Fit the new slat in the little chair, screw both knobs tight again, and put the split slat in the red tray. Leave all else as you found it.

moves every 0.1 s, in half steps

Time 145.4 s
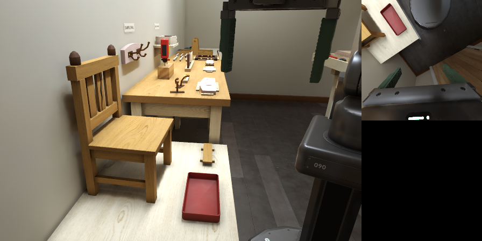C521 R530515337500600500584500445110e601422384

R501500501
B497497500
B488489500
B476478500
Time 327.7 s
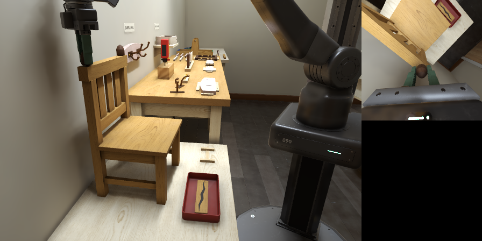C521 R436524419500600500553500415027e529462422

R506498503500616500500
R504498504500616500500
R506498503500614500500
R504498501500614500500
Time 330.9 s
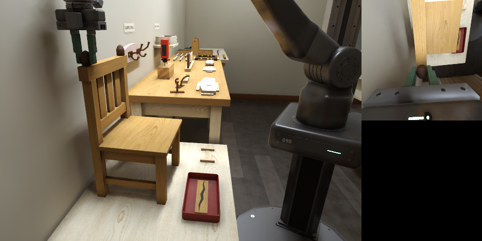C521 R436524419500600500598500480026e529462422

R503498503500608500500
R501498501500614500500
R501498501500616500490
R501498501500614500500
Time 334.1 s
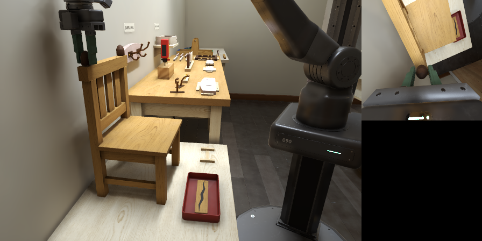C521 R436524419500600500593500464033e529462422

R503498500499432501500
R504498501500476500500
R504496501
hold
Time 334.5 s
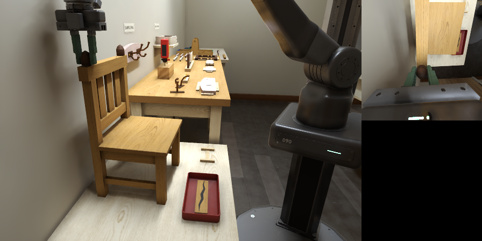C521 R436525419500600500600500493026e529462422

hold
R504496501500500500490
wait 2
R504496501500546500500
R504496501500592500500
R504496501500612500500
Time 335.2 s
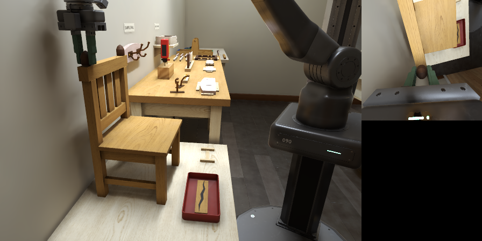C521 R436525419500600500592500461026e529462422

R501496501500612500500
R501496501500614500500
R503496503500614500500
R503496503500614500500
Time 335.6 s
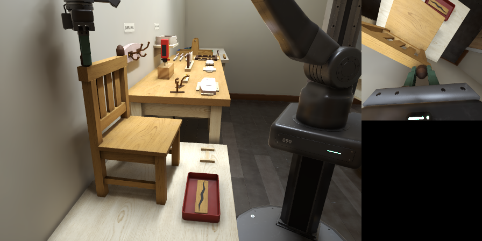C521 R436525419500600500543500410026e529462422

R503496503500614500500
R503496503500614500500
R503496503500614500500
R503496503500614500500
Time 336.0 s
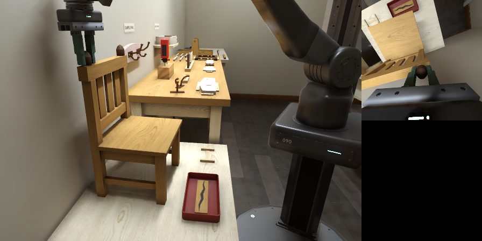C521 R436525418500600500453500412026e529462422

R504496504500614500500
R504496504500616500500
R504496504500616500500
R504496504500614500500
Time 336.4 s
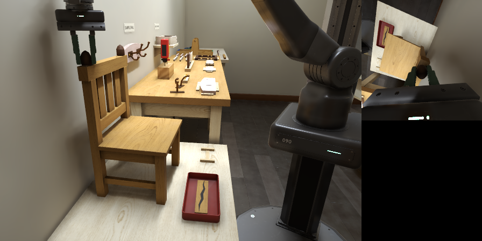C521 R436525419500600500406500466026e529462422

R504496504500606500510
R504498504500568500508
R504498504500516500500
R504498501500456500500
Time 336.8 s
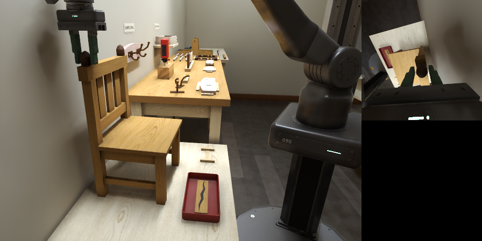C521 R436525419500600500403500525036e529462422

R503498500500412500500
R503500500500392500500
R503498500500388500500
R503498500500386500500
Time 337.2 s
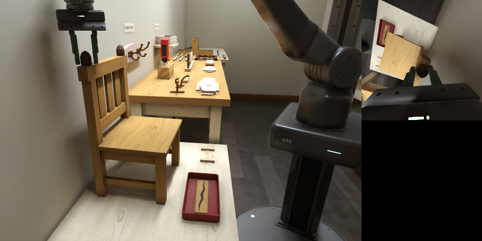C521 R436525419500600500411500454034e529462422

R503498500500386500500
R504498501500386500500
R504498501500386500500
R503498500500386500500
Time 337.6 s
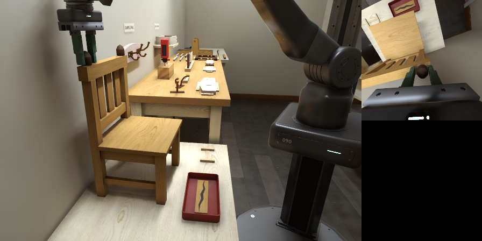C521 R436525419500600500474500403034e529462422

R503498500500386500500
R503498500500386500500
R504498501499386501500
R504498501499386501500
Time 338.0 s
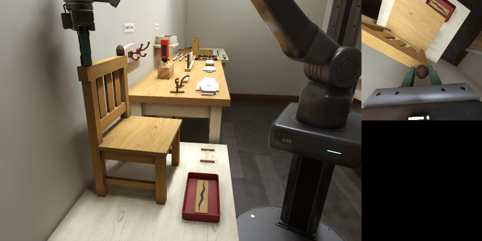C521 R436525419500600500554500416034e529462422

R503498503500386500500
R501498501500386500500
R503498500500394500485
R503496500500434500500
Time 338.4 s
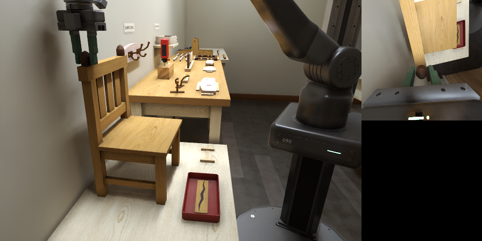C521 R436525419500600500598499482034e529462422

R503496500500484500500
R503498500500542500500
R504500501501586501500
R504500501501608501500
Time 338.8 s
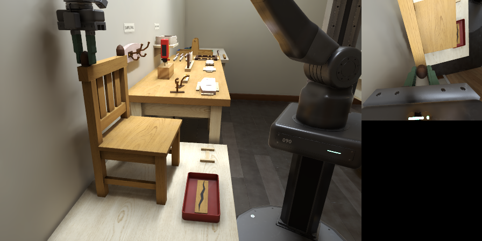C521 R436524419500600500593500462026e529462422

R503498503500614500500
R503498503500616500490
R503498503500614500500
R503498503500614500500
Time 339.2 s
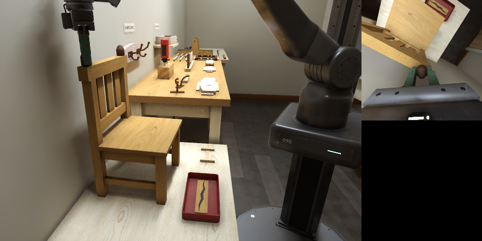C521 R436525419500600500543500410026e529462422

R503498503500614500500
R503498503500614500500
R502498504500614500500
R502498504500616500500
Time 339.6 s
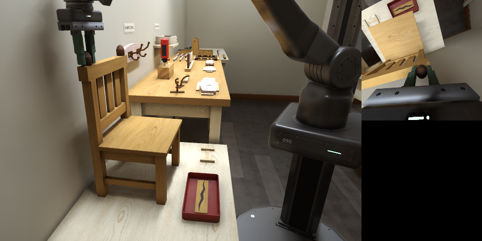C521 R436525418500600500463500407026e529462422

R502498504500616500500
R503498505500614500500
R503498505500614500500
R503498505501614499500
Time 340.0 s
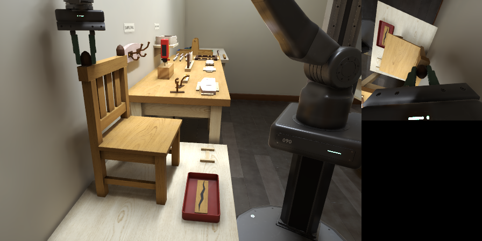C521 R436525418500600500403500476026e529462422

R504498504501606499510
R506498505500568500508
R506498505500518500500
R504498504500458500500
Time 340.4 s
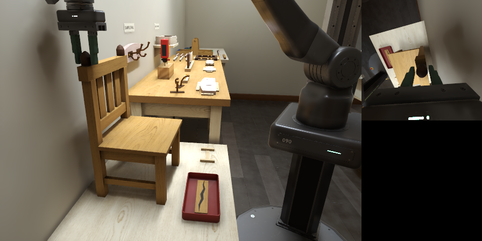C521 R436525419500600500403500524034e529462422

R503498500500412500500
R501498499500390500500
R503498500500386500500
R503498500500386500500
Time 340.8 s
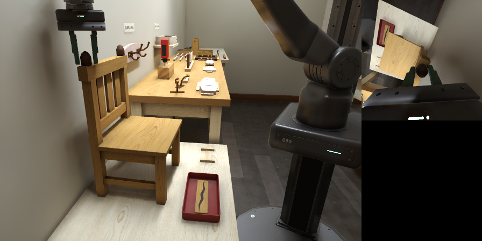C521 R436525419500600500411500454034e529462422

R504498501500386500500
R504498501500386500500
R503498500500386500500
R503498500499386501500
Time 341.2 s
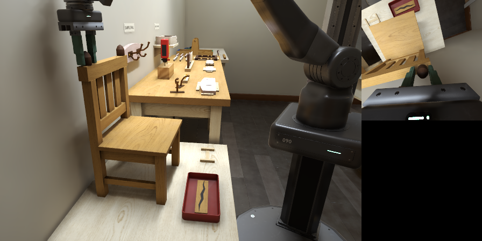C521 R436525419501600500474500403034e528463422

R503498500499386501500
R503498503500386500500
R501498501501386501500
R503498500500386500500
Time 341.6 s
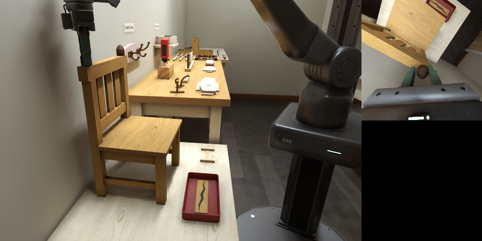C521 R436525419500600500555500416034e528463422

R506496500500386500500
R504498501500386500500
R503498500499394501485
R501498501499434501500
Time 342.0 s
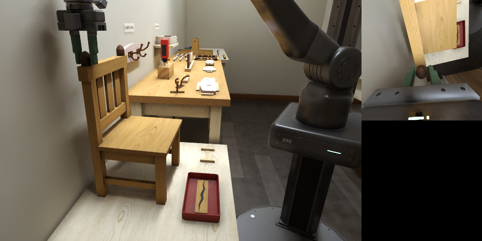C521 R436525419500600500598500482034e529462422

hold
hold
hold
hold
hold
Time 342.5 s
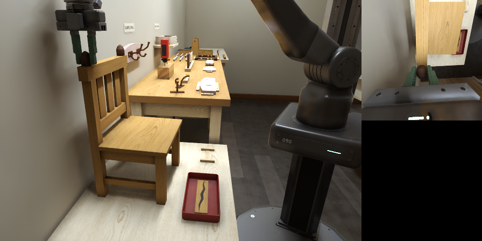C521 R436525419500600499600500492027e529462422

R504498501500544500490
R504498501501590499500
R504498501501612499500
R503498500500614500500
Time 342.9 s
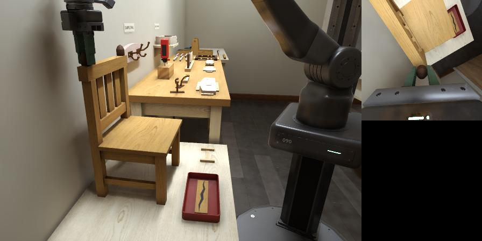C521 R436525419500600500583500444027e529462422

R503498500500614500500
R501498501500614500500
R501498501500614500500
R501498501500614500500
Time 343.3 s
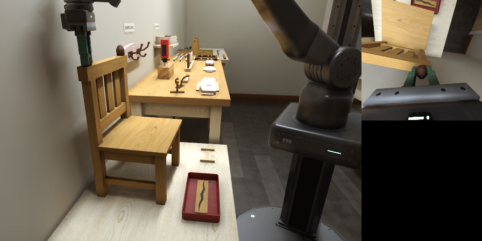C521 R436525419500600500503500400027e529462422

R503498503500614500500
R502498504500614500500
R502498504500614500500
R503498505500616500500
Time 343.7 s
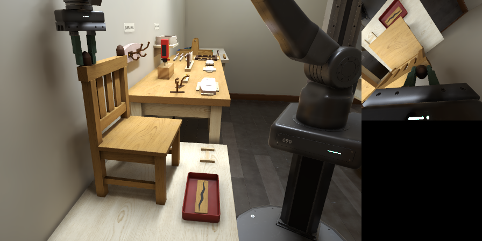C521 R436525418500600500436500423027e529462422

R503498505500616500500
R504498504500614500500
R504498504500614500500
R506498505500606500510
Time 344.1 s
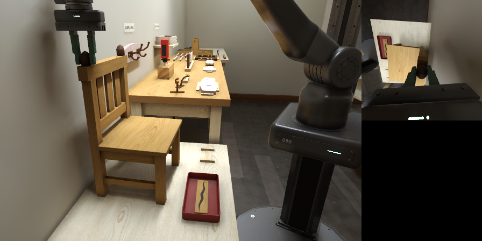C521 R435525418500600500400500496027e529462422

R506498505500568500507
R506498505501518499500
R504500504500460500500
R503500500500416500500
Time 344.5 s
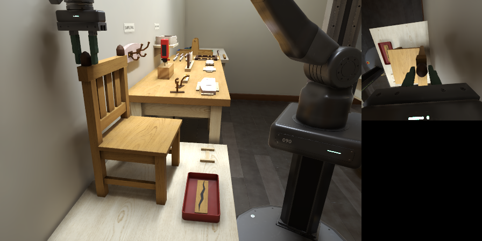C521 R436525419500600500401500514034e529462422

R503498500500394500500
R503498500500390500500
R503498500499390501500
R503498500499392501500
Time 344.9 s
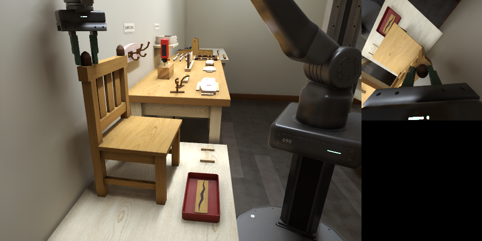C521 R436525419500600500420500440034e529462422

R503498500500392500500
R503498500500390500500
R503498500500390500500
R504498501500390500500
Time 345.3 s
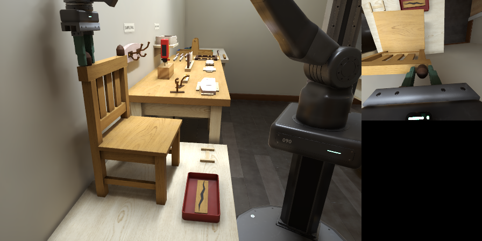C521 R436525419500600500498500400034e528463422

R504498501500390500500
R503498500499390501500
R503498500499392501500
R504498501500392500500
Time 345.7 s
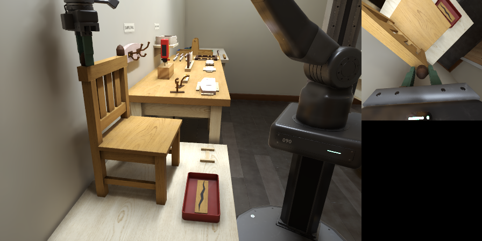C521 R436525419500600500570499429034e529462422

R503496503501390501500
R501496501500398500485
R503498500500436500500
R503500500500484500500
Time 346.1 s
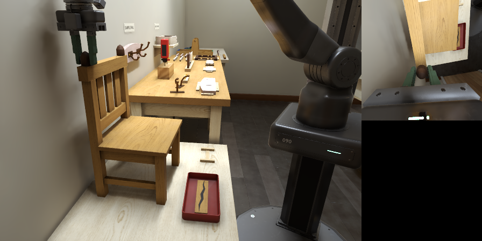C521 R436525419500600500598500479027e528463422

R504498501500540500500
R504498501500584500500
R504498501500606500500
R503498500500610500500
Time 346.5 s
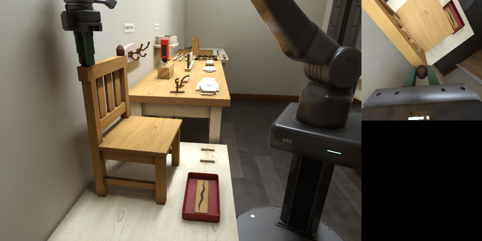C521 R436525419500600500576500435027e529462422

R503498500500610500500
R501498501500610500500
R501498501501610501500
R503498503501608501500
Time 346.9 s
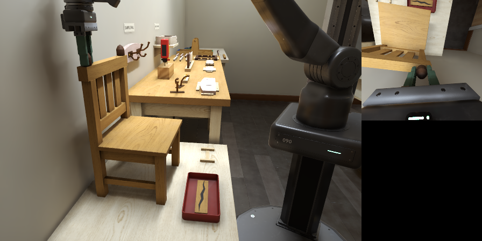C521 R436525419500600500505500400027e529462422

R503496503500608500500
R502496504500610500500
R502496504500610500500
R503496505500610500500
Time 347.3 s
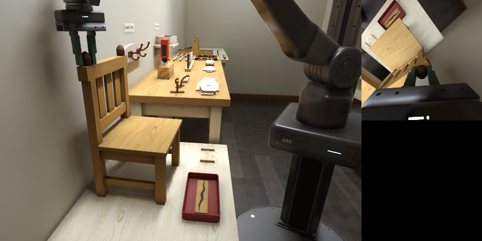C521 R436525418500600499426500433027e529462422

R504496504500608500500
R504496504501602499500
R507496504501592499500
R507498504500580500500
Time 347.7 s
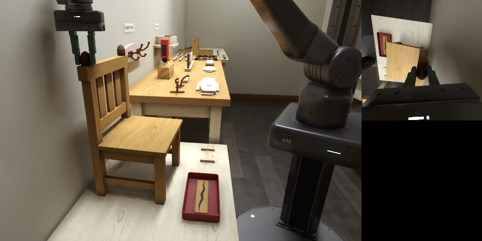C521 R435525419500600500400500496027e528463422

R507498504500566500500
R506498500500550500500
R506498500501528499500
hold
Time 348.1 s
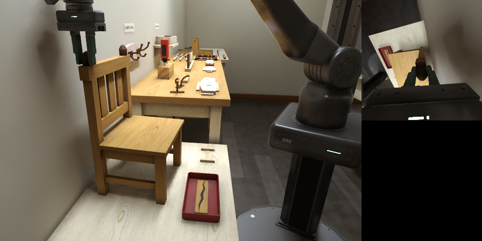C521 R435525419500600500403500526027e529462422

hold
R504498501500500500500
hold
R504498501500500500490
hold
R503498500
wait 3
R503498500500500500510
R504498501500500500507
hold
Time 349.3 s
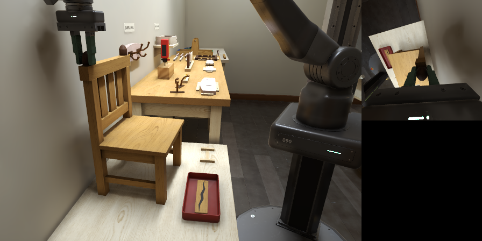C521 R435525419500600500403500526026e528463422

hold
hold
R503498500500472500500
R506496500500430500500
